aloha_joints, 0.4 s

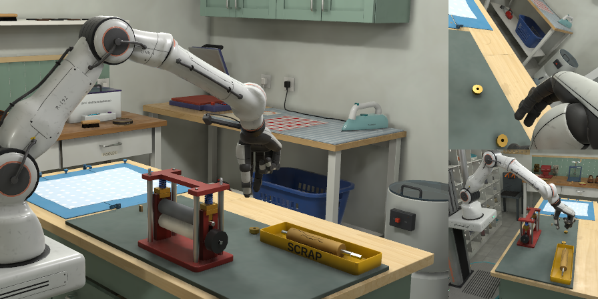R joints 10 35 83 26 46 -79, 765 -24 153, -1 0 -100, 85 52 -1, 42, tips 21 35 176, 34 98 178, 9 98 178, -14 57 94, -30 55 85. Torso joints 578. Base. Camera -561 -1324 660, 67 71 -21, 73 -68 1
[0.182, 0.607, 1.457, 0.459, 0.807, -1.380, 0.31, 0.021, 0.035, 0.176, 0.034, 0.098, 0.178, 0.009, 0.098, 0.178, -0.014, 0.057, 0.094, -0.030, 0.055, 0.085, 0.578, 0.000, 0.000, 0.000]

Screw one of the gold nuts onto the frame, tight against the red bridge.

[0.185, 0.769, 1.400, 0.606, 0.732, -1.545, 0.31, 0.021, 0.034, 0.176, 0.034, 0.098, 0.178, 0.009, 0.098, 0.178, -0.014, 0.057, 0.094, -0.030, 0.055, 0.085, 0.578, 0.000, 0.000, 0.000]
